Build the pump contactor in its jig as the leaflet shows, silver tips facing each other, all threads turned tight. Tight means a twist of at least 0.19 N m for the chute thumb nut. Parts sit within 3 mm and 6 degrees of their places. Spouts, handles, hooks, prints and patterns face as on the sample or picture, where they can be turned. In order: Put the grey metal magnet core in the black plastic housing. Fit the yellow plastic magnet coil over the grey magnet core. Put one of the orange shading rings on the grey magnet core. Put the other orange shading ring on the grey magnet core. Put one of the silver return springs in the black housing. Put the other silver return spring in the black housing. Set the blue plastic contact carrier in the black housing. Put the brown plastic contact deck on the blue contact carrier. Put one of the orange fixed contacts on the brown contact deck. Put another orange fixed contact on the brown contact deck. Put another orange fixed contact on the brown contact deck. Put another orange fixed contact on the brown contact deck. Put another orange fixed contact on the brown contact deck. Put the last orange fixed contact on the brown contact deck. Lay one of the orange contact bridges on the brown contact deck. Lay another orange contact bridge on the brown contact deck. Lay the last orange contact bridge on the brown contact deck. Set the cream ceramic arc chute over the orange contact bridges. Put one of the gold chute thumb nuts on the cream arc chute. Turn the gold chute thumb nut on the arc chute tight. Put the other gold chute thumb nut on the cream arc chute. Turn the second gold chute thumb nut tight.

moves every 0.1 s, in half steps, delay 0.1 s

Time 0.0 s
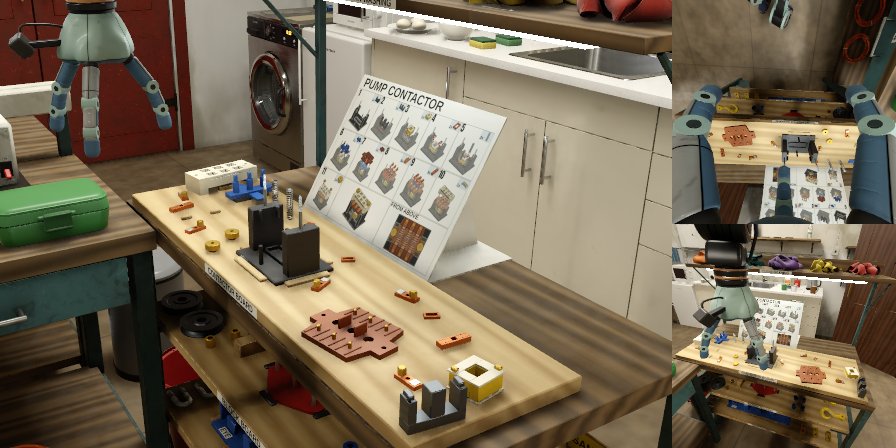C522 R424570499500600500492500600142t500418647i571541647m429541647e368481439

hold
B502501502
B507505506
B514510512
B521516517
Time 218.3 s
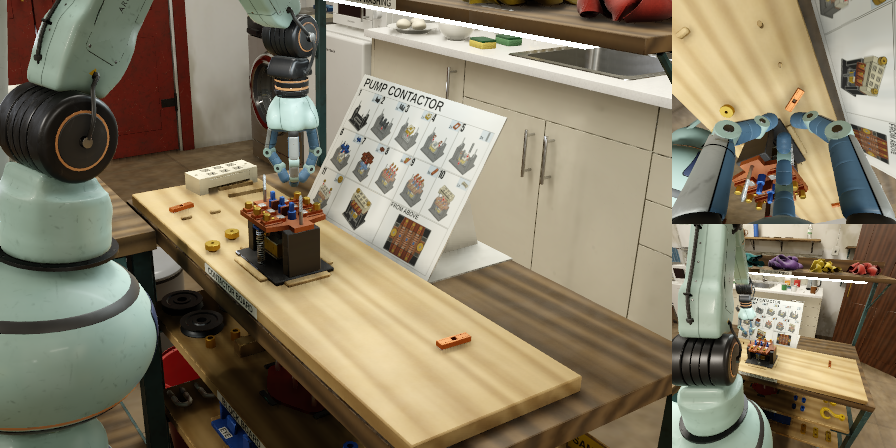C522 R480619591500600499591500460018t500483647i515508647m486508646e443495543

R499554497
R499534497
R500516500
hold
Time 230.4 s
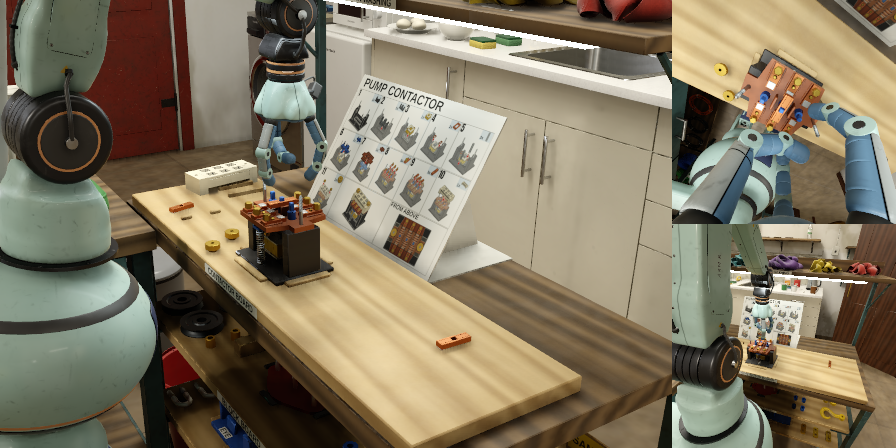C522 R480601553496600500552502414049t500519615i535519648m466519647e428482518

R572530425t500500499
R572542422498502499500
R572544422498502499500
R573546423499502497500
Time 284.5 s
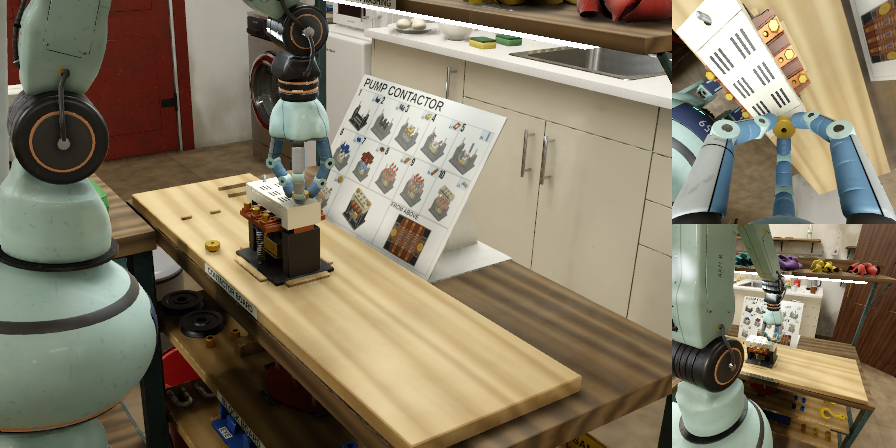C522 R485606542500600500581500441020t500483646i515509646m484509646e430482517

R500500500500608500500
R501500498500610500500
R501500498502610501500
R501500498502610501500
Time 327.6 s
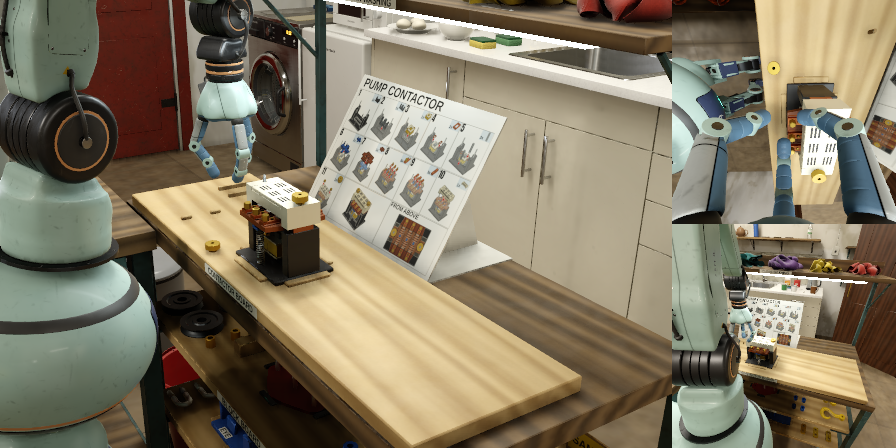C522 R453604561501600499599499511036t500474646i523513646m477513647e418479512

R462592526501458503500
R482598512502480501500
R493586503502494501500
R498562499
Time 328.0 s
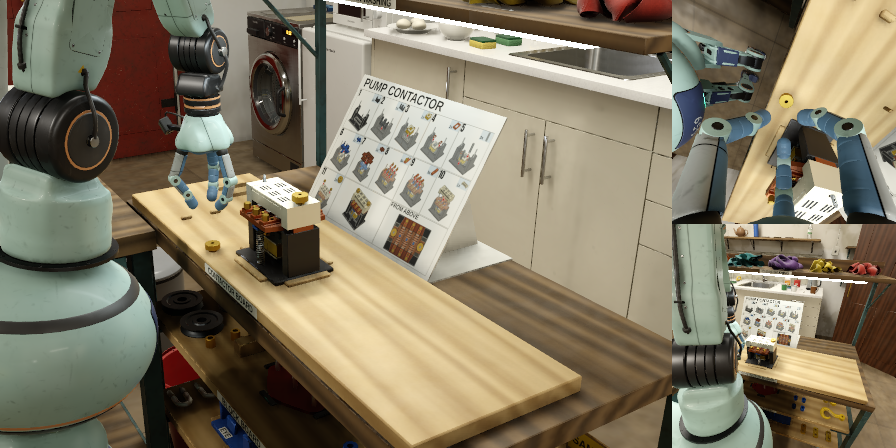C522 R444621567500600499590500544036t500474646i523513646m477513647e427483528

R498538499
R500516500
R500504500
hold
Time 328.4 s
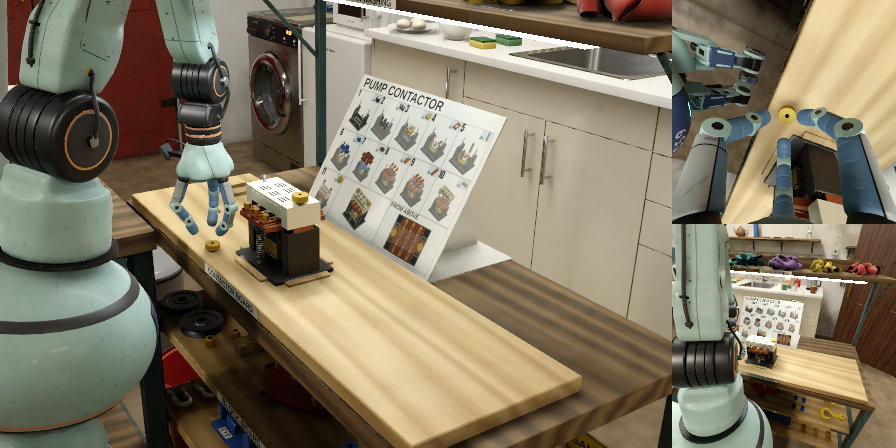C522 R444631567499600499590501544036t500474646i523513646m477513647e432488537

hold
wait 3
R503508499500504500500
R506518502501506498500
R505530503501506498500
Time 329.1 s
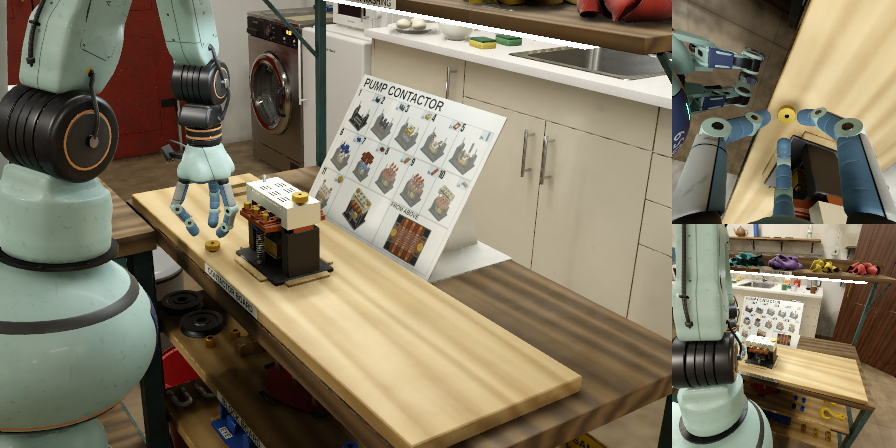C522 R444632567500600500591500542036t500474646i523513646m477513647e433488537

R503534502
R502530501500502500500
R500520500
R498510499
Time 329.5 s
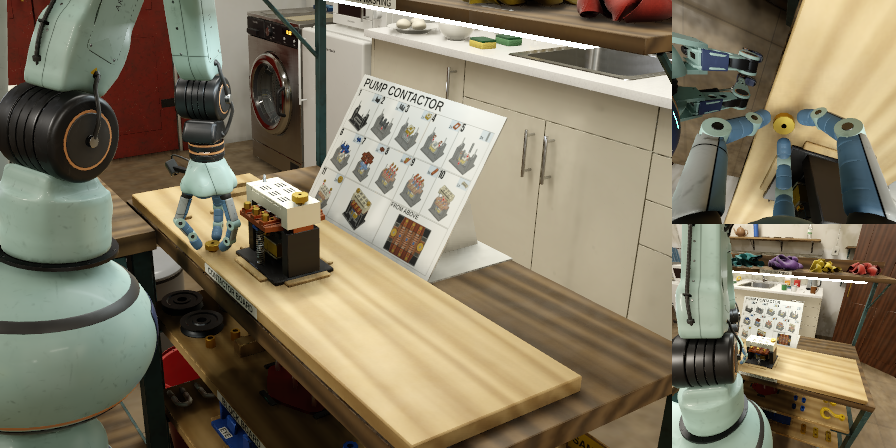C522 R445638567500600500592500540036t500474646i523513646m477513647e437492543

hold
hold
hold
Rt500505500i496498500m505497500
hold
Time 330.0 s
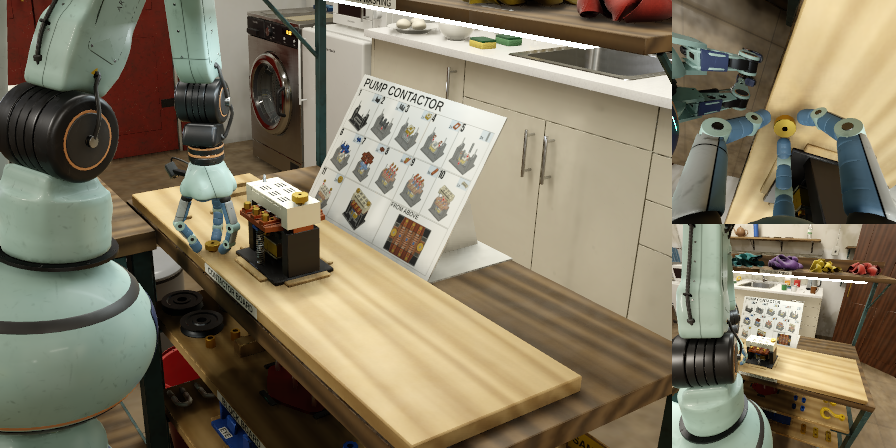C522 R445639567500600500592500540036t500474646i522513646m477513647e437493545

Rt500505500i496498500m505497500
Rt500505500i496498500m505497499
Rt500505500i496498500m505497499
Rt500502500i496498500m505497500
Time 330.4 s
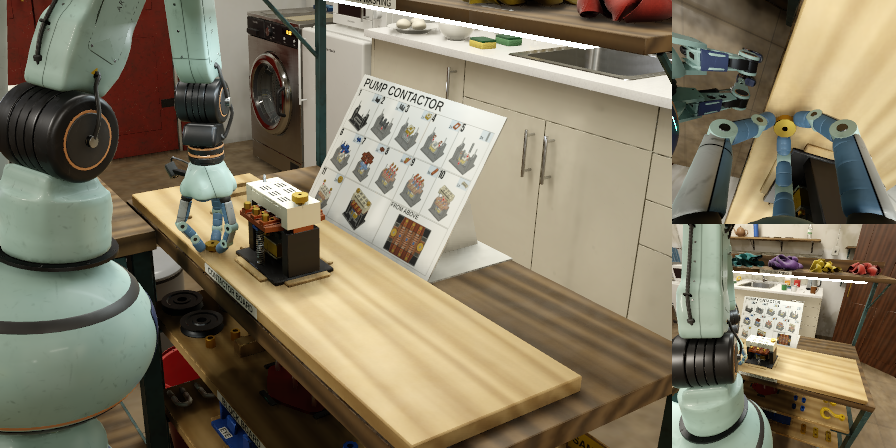C522 R445639567500600500592500540024t500481647i518510647m483510647e437493545

Rt500503498i496497498m505498498
Rt500509496i489493494m512494494
Rt500514493i482490490m518490489
Rt500515493i481490489m518490489
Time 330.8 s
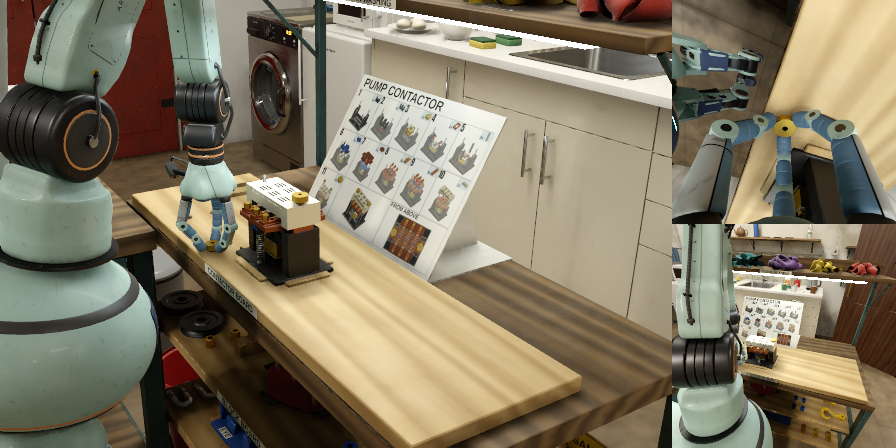C522 R445639567500600500592500540021t500482646i517509646m485509647e437493545

hold
hold
R502488501i482489489
R502472501
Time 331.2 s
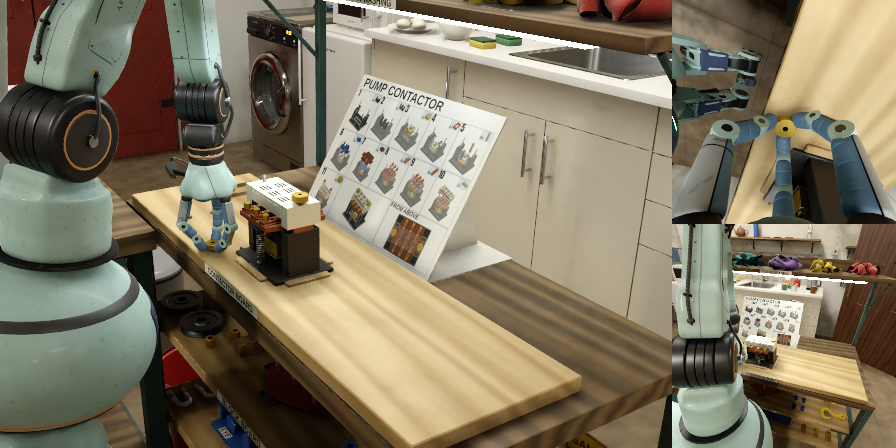C522 R445639567500600500592500540020t500483646i516510646m485508646e437493545

R500450500
R500426500
R500406500500494500500
R503396499500484500500
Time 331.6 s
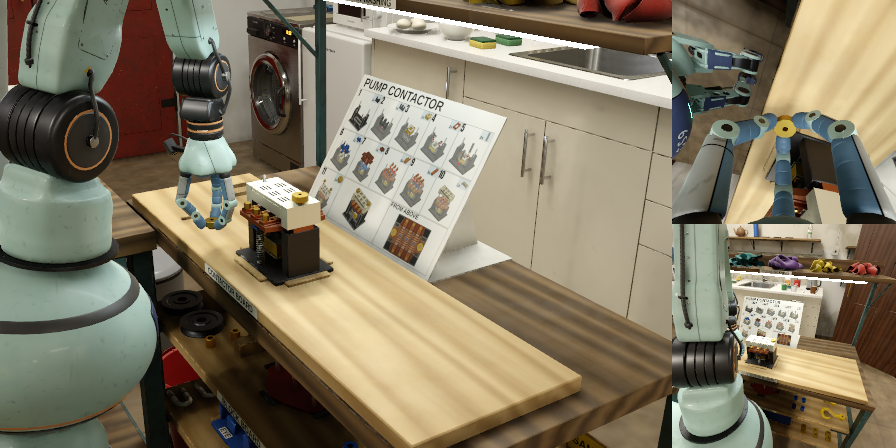C522 R445626567500600500591500540020t500483646i516510646m485508646e431487534

R510408499500458500500m519492490
R518430502498432499500
R522454502497416501500
R523474501497412501500
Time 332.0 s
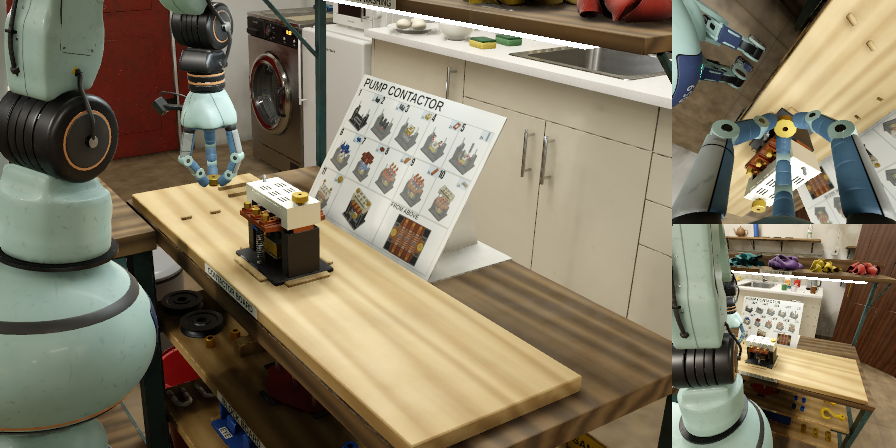C522 R448608567501600501570499571020t500483646i516510646m485508646e421480517

R523482501500408500500
R523484501500406500500
R523484501498408499500
R523484501499408497500
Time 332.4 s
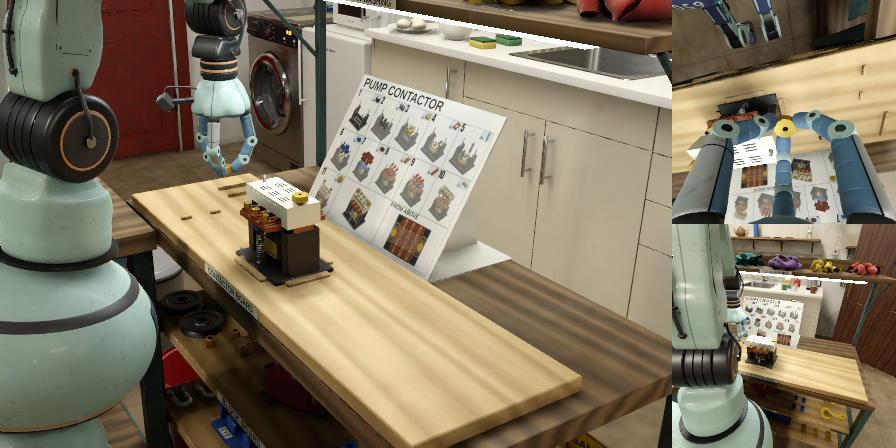C522 R452604567500600500509500600020t500483646i516510646m485508646e420480515

R522484502500408500500
R522482502500408500500
R523482501498408499500i483488489m519493489
R523482501499408497500
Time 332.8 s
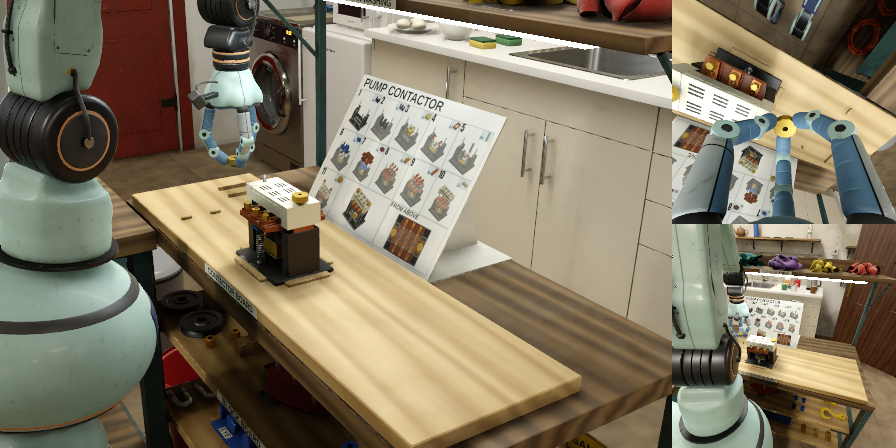C522 R457600568500600500443500582020t500483646i516510646m485508646e420480515

R522484500500410500500
R522482502500408500500
R522484502500408500500i481490489m517492490
R523484501499408497500
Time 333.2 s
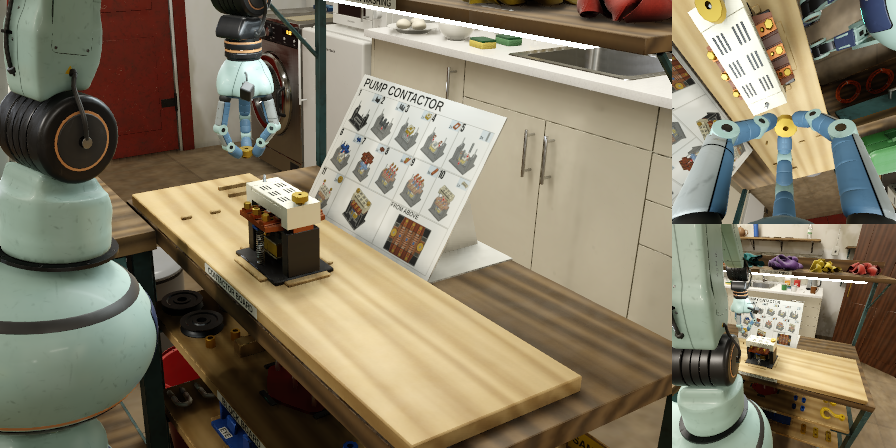C522 R462596568500600500404500528020t500483646i518509646m486509645e420480514

R522484500499410497500
R519488500500416500500
R516504501500430500500
R513520501500446500500
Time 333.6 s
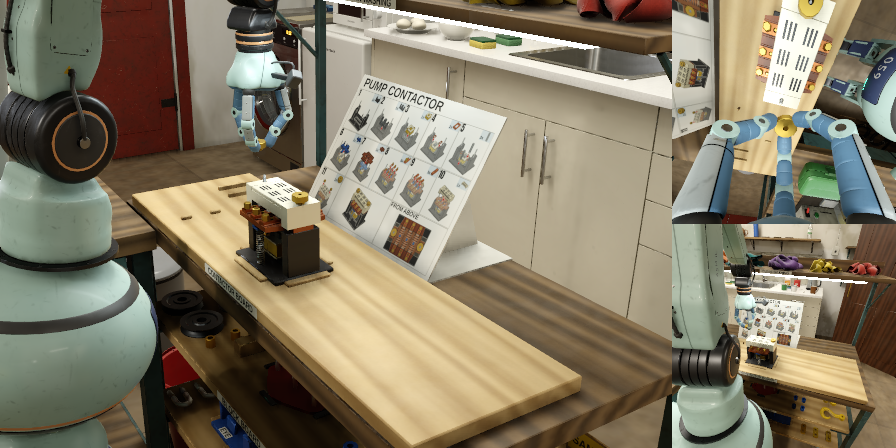C522 R467593568500600500407500464020t500483646i518509646m486509646e421480515

R507526500500468500500
R503524499
R500514500
hold
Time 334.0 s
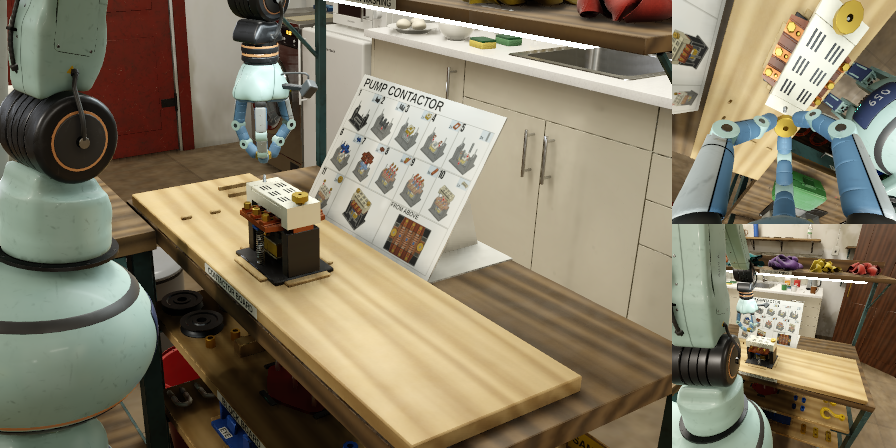C522 R468599568500600500416500446020t500483646i518509646m486509646e424481518

Ri480490489m516491491
hold
hold
R500500500500498500500
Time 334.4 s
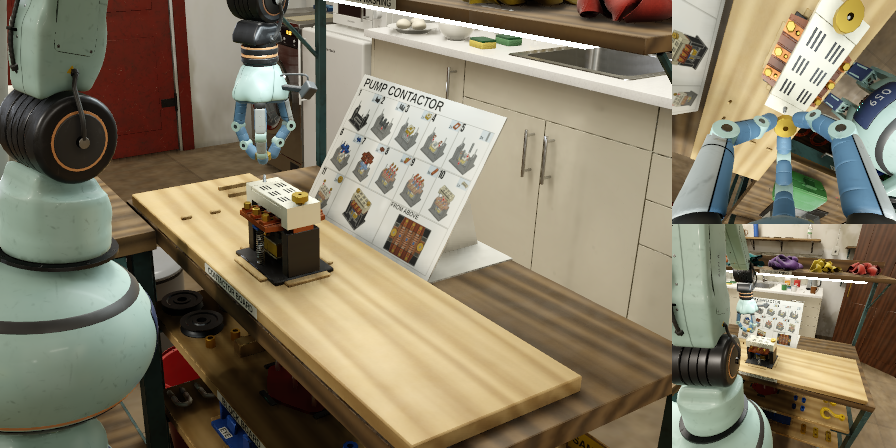C522 R468599568500600500415500447020t500483646i517510646m485508646e424481518

hold
hold
R500510500
R503520499
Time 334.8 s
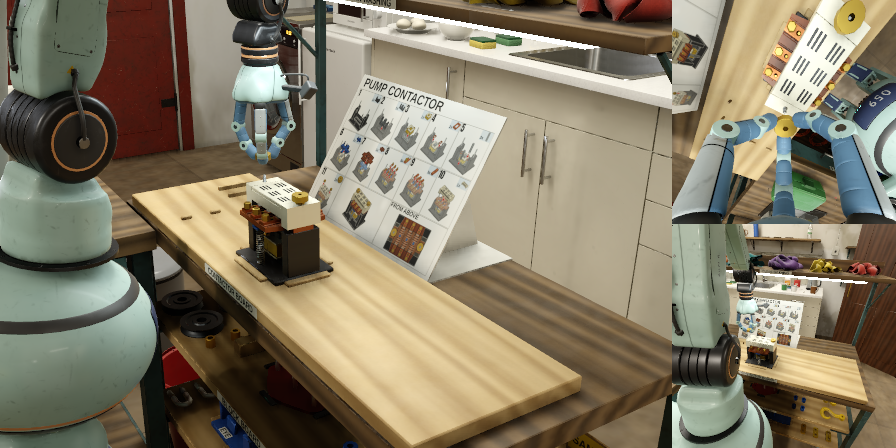C522 R468599568500600500416500446020t500483646i517510646m485508646e424481518

R503524499498498499500
R502524501
R500520500i481489489m517493491
R500514500
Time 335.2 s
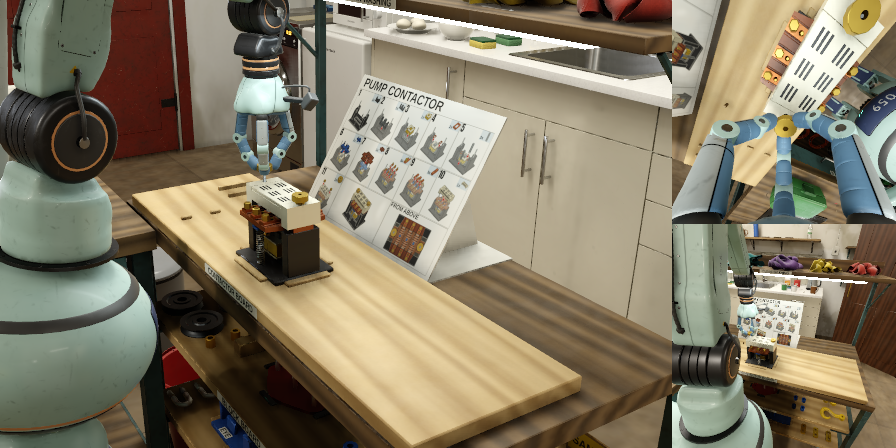C522 R469604568500600499416500445020t500483646i517510646m485508646e427482521

R500512500
R500512500
hold
hold
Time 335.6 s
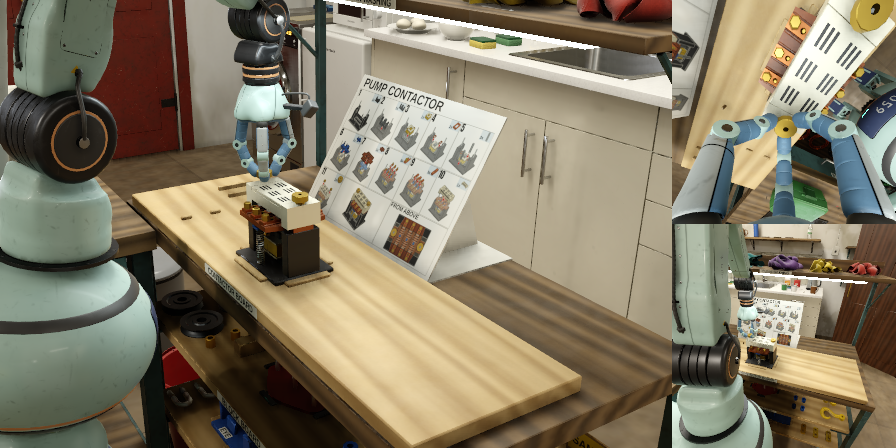C522 R469606568500600500416500445020t500483646i517510646m485509646e428483523

hold
R501502498500522500500
R501502498500550500500
R501502498500578500500
R502502497502598501500
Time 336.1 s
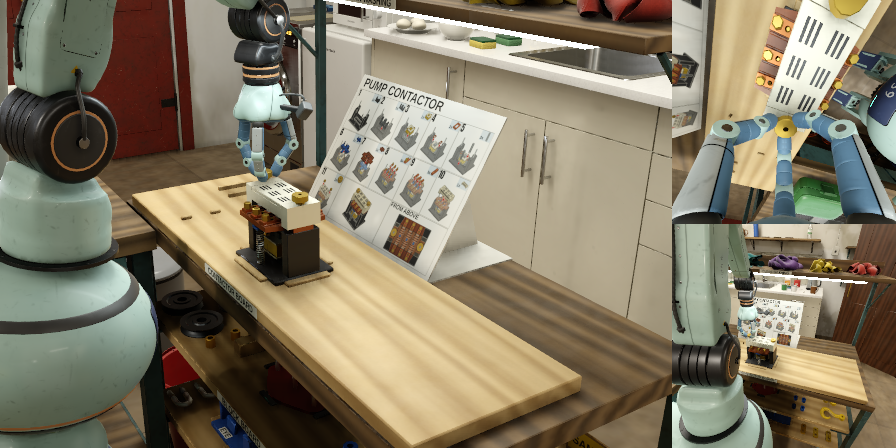C522 R469606568500600500406500467020t500483646i517510646m485509646e428483523

R502502497502608501500
R502502497500610500500
R502502497500610500500
R499502497500610500500t501512494m518491490
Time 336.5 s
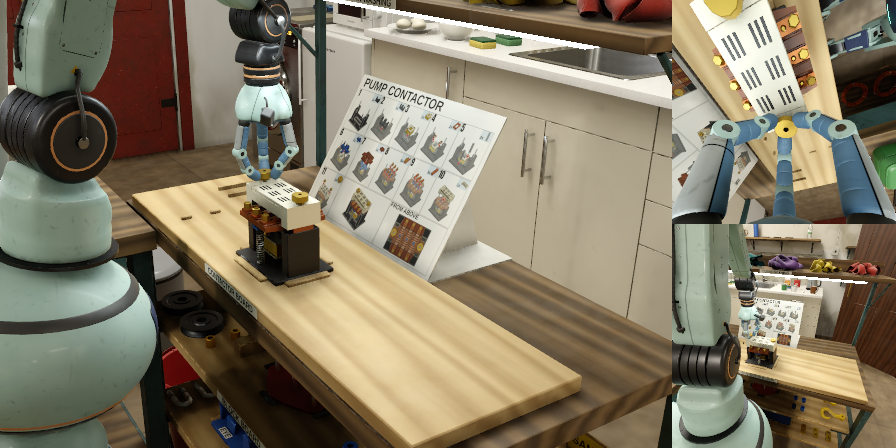C522 R469606568500600500410500544020t500483646i517510646m485509646e428483522

R499502497500612500500
R499502497500610500500
R499502497500610500500
R499502497500610500500
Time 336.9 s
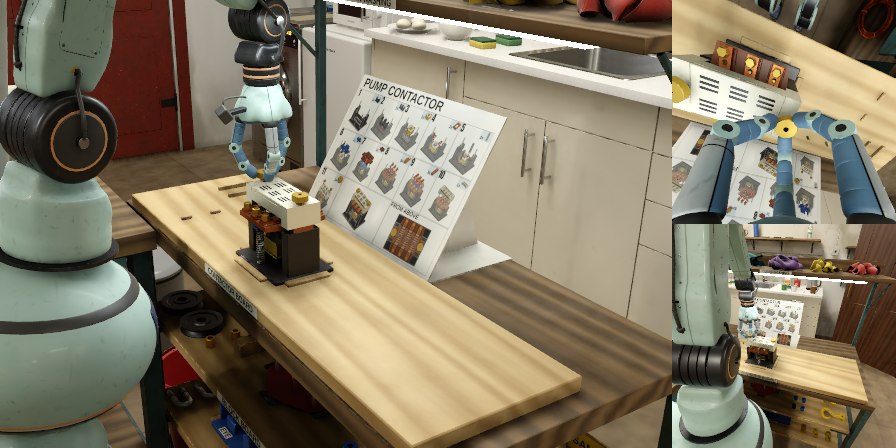C522 R469606568500600500471500596020t500483646i517510646m486509646e428482522

R499502497502610501500
R499502497502610501500
R498502499500610500500
R498502499500610500500t501512494i480490489m517490490
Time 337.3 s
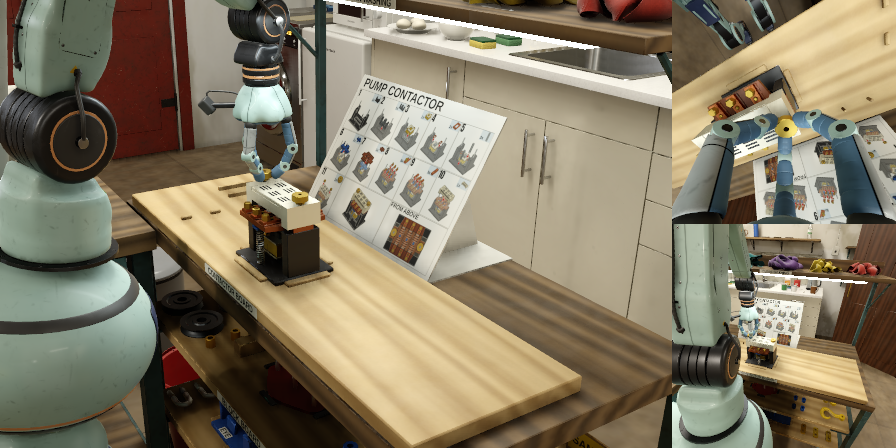C522 R469607567500600500550500586020t500483646i518510646m486510646e428482522

R498500499500610500500
R498500499500610500500
R498502499500610500500
R500502500502612501500
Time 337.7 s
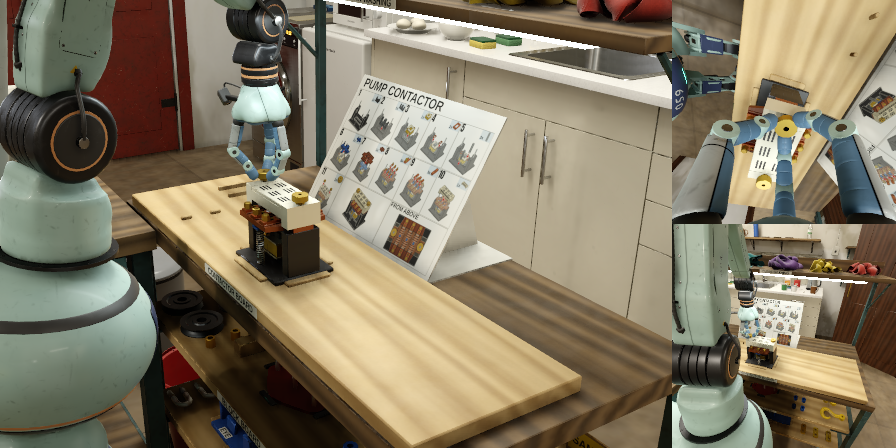C522 R468607567500600500597500523020t500483646i517510646m486509646e428482522

R499500502502612501500
R499500502500610500500
R500502500500610500500
R500500500500608500500
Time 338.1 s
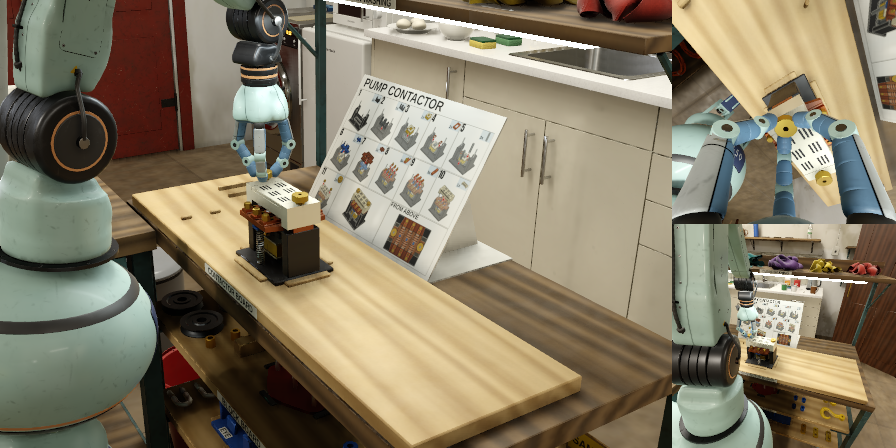C522 R468607568500600500582500443020t500483646i517510646m486509646e428482522

R502500501500608500500t501513494i479491489m516492491
R502502501500610500500
R502500501500610500500
R502500501500606500500
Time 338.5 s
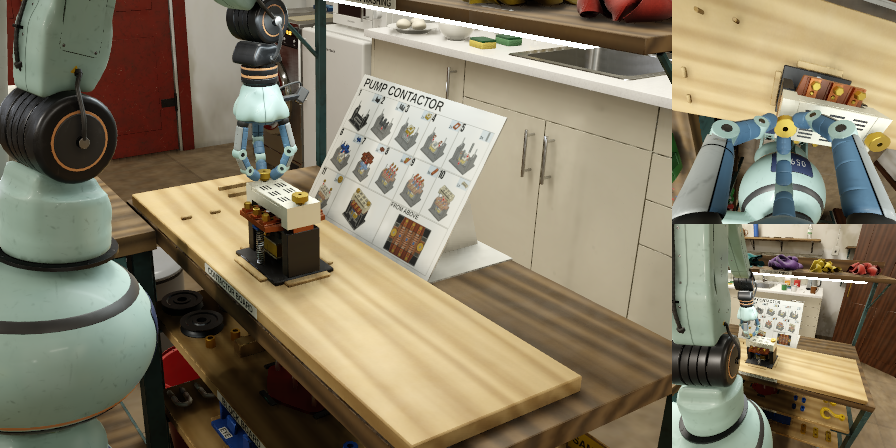C522 R468607568500600500515500401020t500483646i517510646m485508646e428482522

R502500501500586500500
R500500500500560500500
R501500498500534500500t501513494i480489488
Rt501512494m517492491
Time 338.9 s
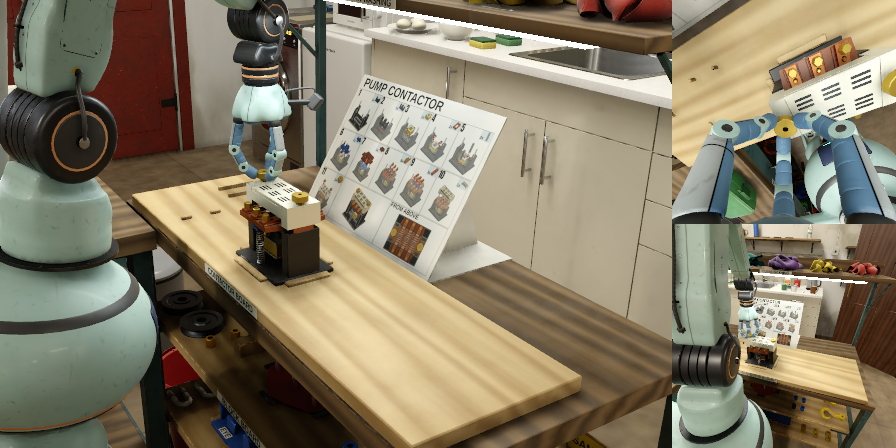C522 R468607568500600500459500409020t500483646i516510646m485508646e428483522

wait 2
R500500500t501507497i490494495m509496496
Rt500501500i500500501m501500500
Rt500498500i502501500m498501500
Rt500496500i503502500m497502500
Rt500493500i506503500m494504500
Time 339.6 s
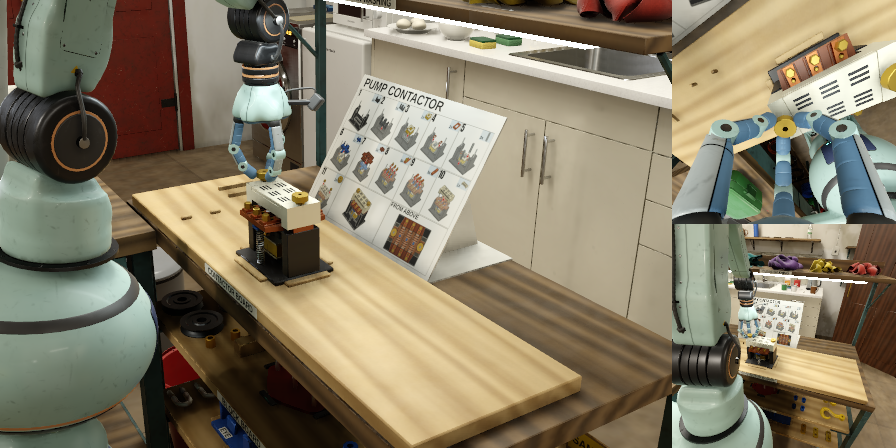C522 R468606568500600500457500410024t500481646i518511646m483509646e428482522

R500502500t500493500i506503500m494504500
Ri503501500m496503500
Rt500498500i501500500
hold
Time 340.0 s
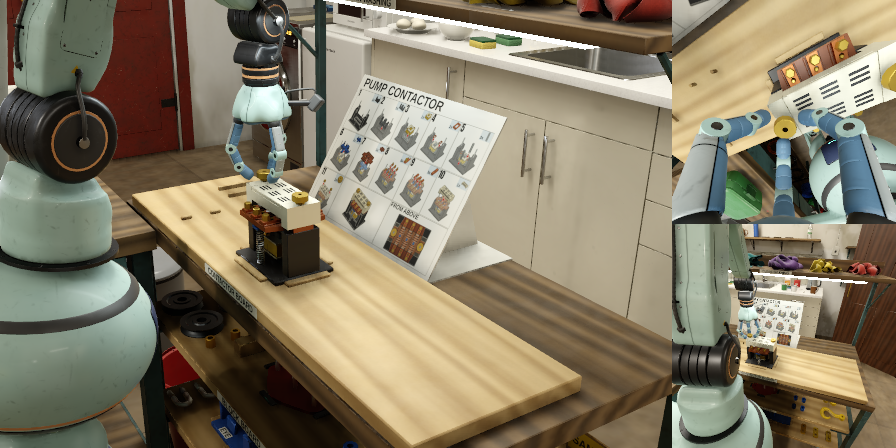C522 R468607568500600500457500410037t500473646i523513646m477513646e428483523

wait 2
R501500498
R500500496500488500500
R499500497500466500500
R500498500500438500500
R502498501500412500500
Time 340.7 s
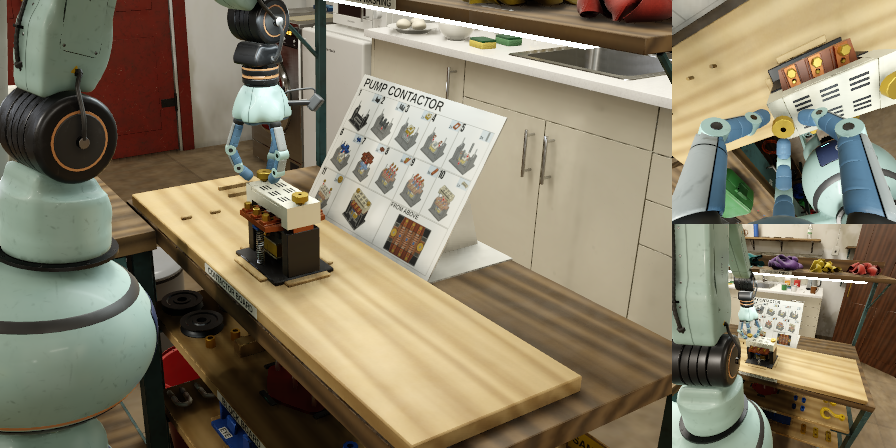C522 R468607568500600500468500405037t500473646i523513646m477513646e428482522

R500500500500396500500
R500502500500392500500
R500500500500392500500
R500500500500390500500
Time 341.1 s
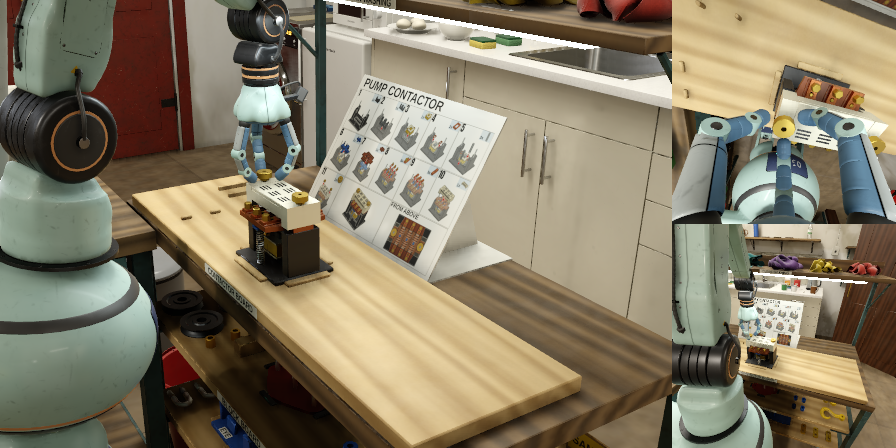C522 R468607568500600500539500408037t500473646i523513646m477513646e428482522

R500500500500390500500
R500500500500392500500
R500500500500390500500
R500500500500390500500
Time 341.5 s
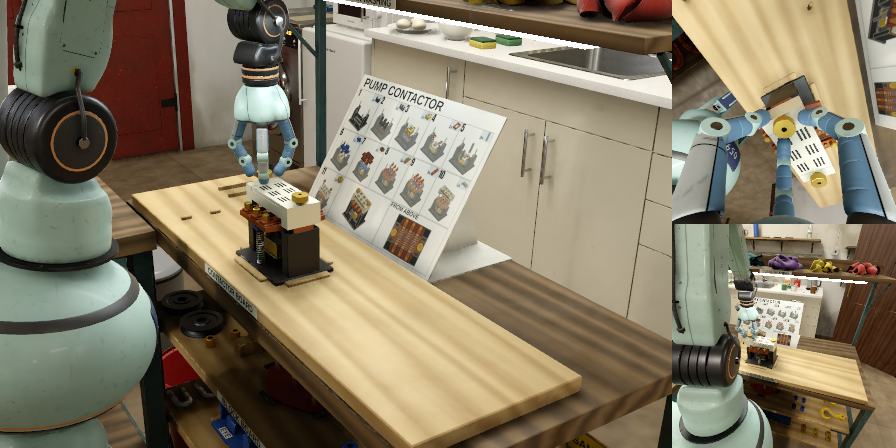C522 R468607568500600500594500466037t500473646i523513646m477513646e428482522

R500500500498390499500
R500500500498392499500
R500500500500390500500
R500500500500392500500
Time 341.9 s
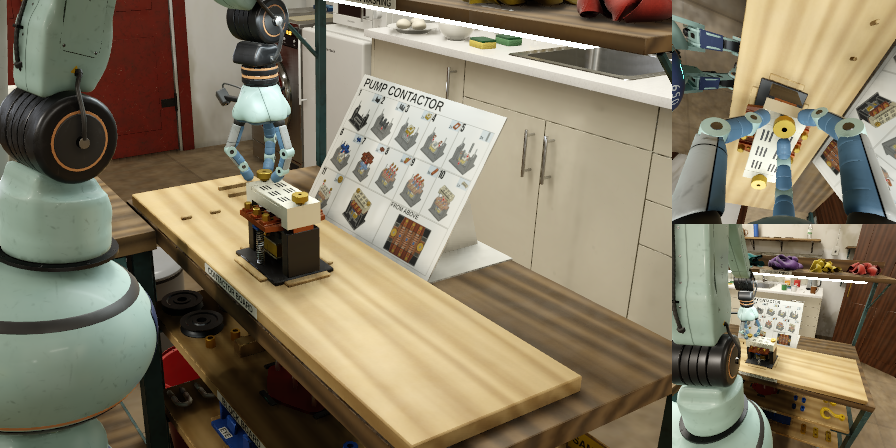C522 R468607568501600500589500547037t500473646i523513646m477513646e428482522

R501500498500390500500
R500500500498390499500
R500500500498390499500
R500500500499392502500
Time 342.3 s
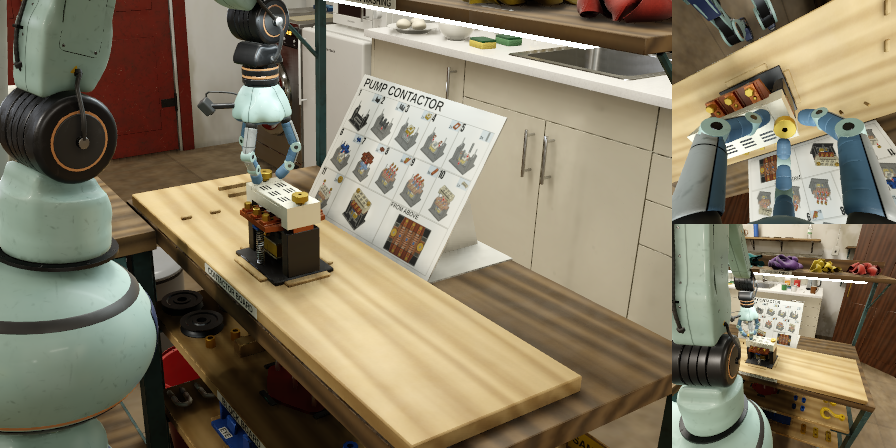C522 R468607568501600500526500596037t500473646i523513646m477513646e428482522

R500500500499390502500
R502500501500390500500
R500500500500392500500
R500500500498392499500
